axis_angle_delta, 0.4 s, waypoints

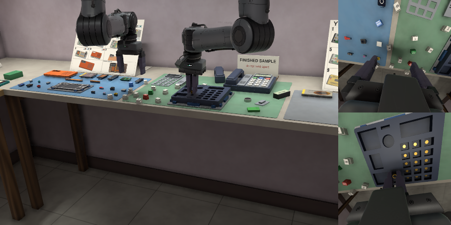R 248 19 50, 7 7 -99, 0 -100 -7, 12. L 271 301 101, 0 0 -100, 0 -100 0, 94. Base. Camera -986 -480 494, 83 41 -38, 42 -91 -6

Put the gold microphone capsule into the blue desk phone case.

right position: -0.1 0.0 -0.2; rotation: 0.83 0.20 0.53 0.1; gripper: 0.9
left position: 0.0 0.0 0.0
base: 0.0 0.0 0.0
